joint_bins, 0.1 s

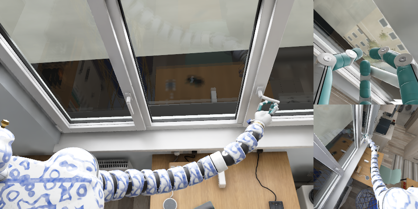R joints 63 17 5 13 72 -13 -82, 623 -1033 1306, 82 -57 -7, 25 24 94, 13, tips 0 -15 146, 13 8 146, -12 6 144. Torso joints 837. Camera -214 -609 2613, 55 12 -83, 3 -99 -12

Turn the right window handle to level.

137 130 122 125 145 128 92 82 128 128 128 128 128 128 128 128 128 128
